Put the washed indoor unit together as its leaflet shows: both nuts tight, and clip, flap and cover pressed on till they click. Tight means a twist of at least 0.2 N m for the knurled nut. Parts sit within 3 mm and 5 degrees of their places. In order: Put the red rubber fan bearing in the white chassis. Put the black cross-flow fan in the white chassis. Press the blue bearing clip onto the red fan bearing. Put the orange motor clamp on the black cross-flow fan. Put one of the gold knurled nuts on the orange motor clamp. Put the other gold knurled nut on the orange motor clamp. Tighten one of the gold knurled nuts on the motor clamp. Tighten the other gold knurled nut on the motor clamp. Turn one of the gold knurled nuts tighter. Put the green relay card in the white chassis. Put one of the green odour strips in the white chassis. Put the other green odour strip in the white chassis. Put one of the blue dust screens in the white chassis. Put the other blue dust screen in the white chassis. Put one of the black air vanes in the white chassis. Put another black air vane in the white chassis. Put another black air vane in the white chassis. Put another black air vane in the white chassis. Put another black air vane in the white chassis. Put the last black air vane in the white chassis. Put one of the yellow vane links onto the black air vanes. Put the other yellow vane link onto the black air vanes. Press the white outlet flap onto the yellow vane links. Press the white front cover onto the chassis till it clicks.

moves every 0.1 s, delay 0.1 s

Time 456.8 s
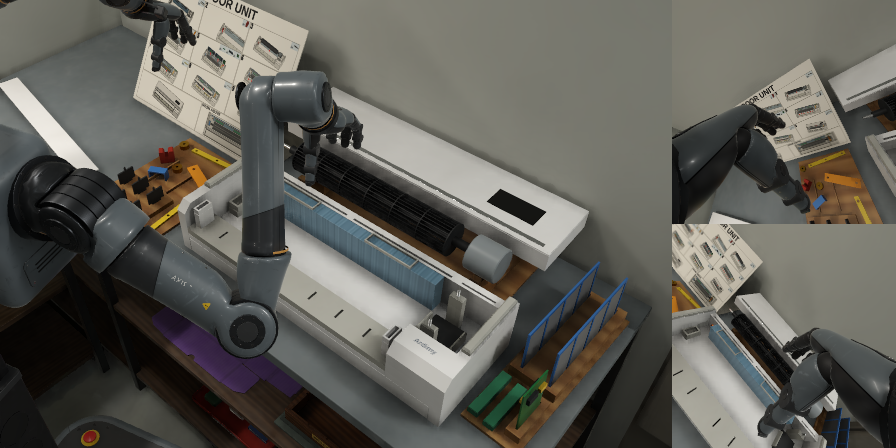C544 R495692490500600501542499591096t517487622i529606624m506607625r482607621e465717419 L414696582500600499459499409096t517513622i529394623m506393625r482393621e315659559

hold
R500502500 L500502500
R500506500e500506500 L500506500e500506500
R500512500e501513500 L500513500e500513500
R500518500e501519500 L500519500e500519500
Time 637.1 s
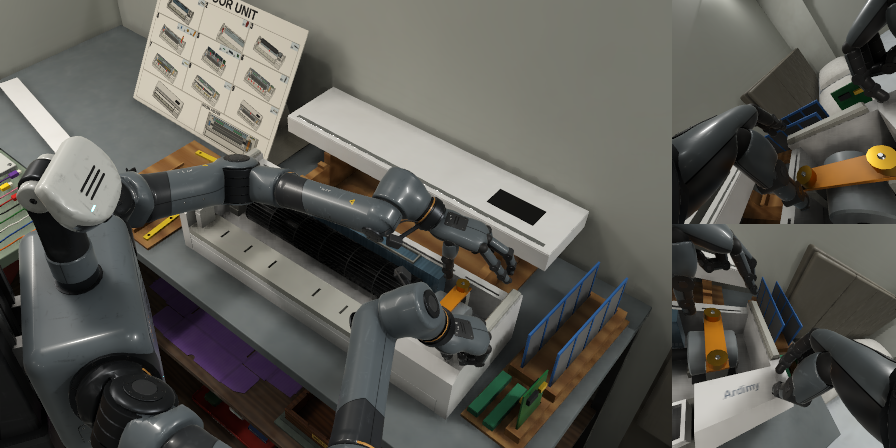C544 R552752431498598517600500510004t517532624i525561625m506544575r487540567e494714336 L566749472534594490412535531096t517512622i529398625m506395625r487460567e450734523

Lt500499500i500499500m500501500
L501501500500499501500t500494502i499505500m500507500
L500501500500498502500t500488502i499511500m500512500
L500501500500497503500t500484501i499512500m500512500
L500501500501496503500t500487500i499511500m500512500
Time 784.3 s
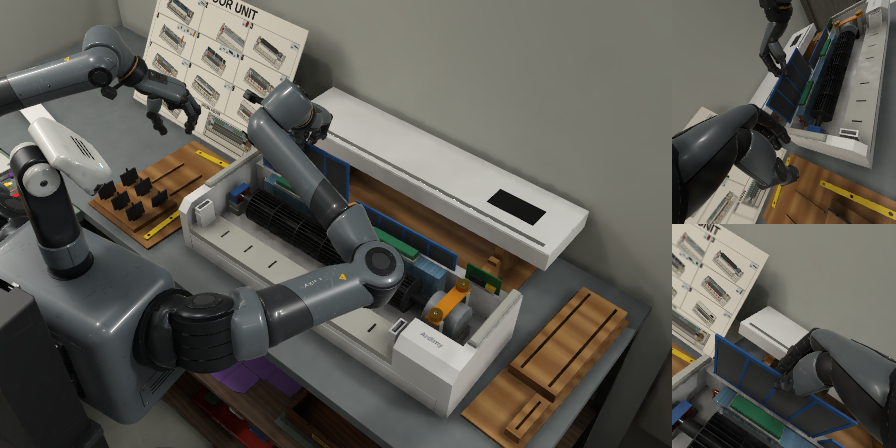C544 R483729549485598515556496582000t517540624i524556625m506554625r486543556e515720446 L415727557501600502402502482035t517479624i526427625m506427624r487459566e310700520

R500502501
R499502501
R498502501
R497503500501499499500
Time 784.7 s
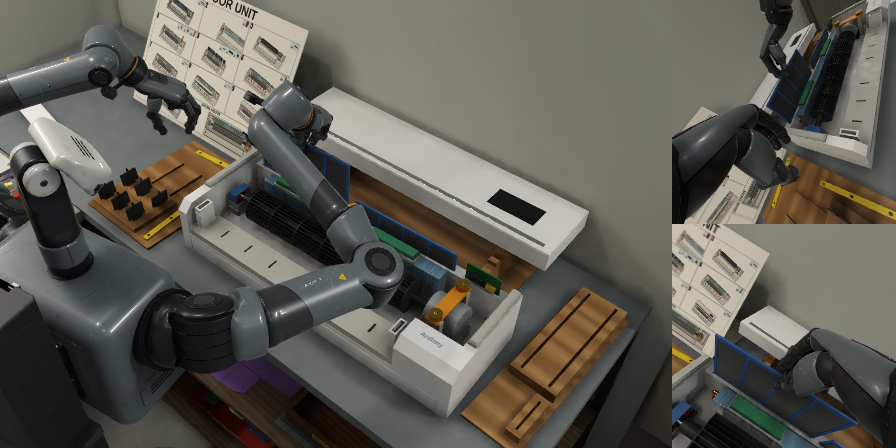C544 R483731550485598515557496582000t517540624i524556625m506554625r486543556e515721447 L415727557501600502402502482035t517479624i526427625m506427624r487459566e310700520

R497505497503499498500
R500507496503500499500
R502507496502500502500
R502503498502500502500e504502492
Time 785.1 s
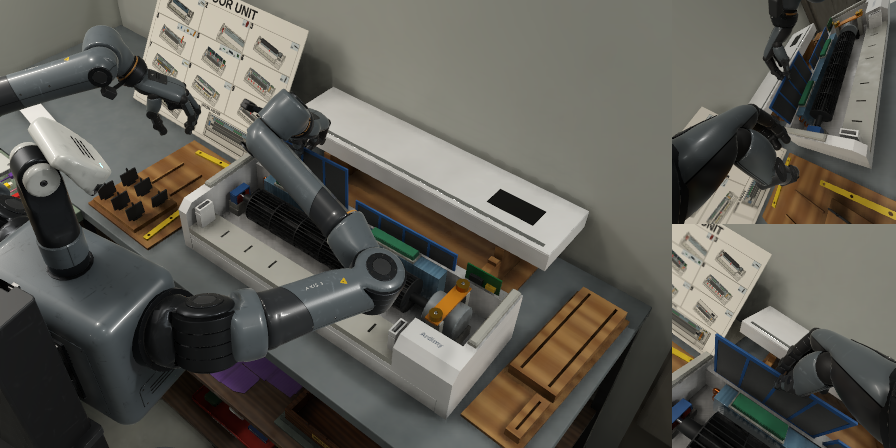C544 R482733549486597518556492583000t517540624i524556625m506554625r486543556e515723445 L415727557501600502402502482035t517479624i526427625m506427624r487459566e310700520

R501501499
hold
Rt502520492m500489495
hold
hold
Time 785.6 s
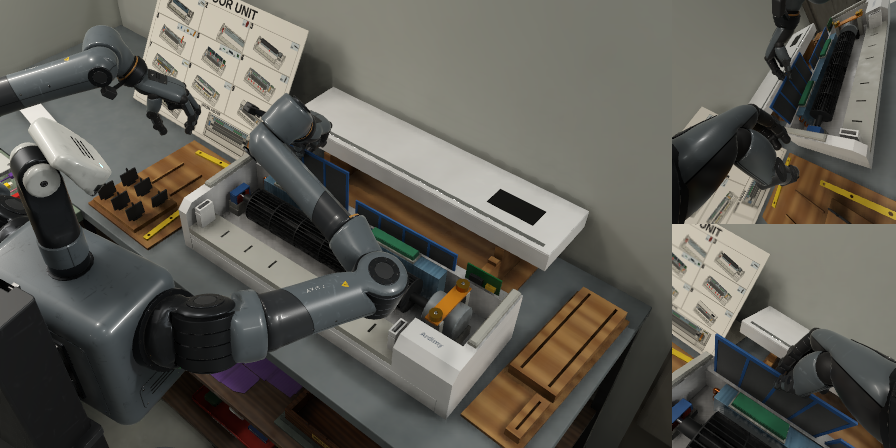C544 R482734549485597520556492583000t517540624i524556625m506554625r486543556e516723443 L415727557501600502402502482035t517479624i526427625m506427624r487459566e310700520

R500510500
R500520500
R500526500
R500528500
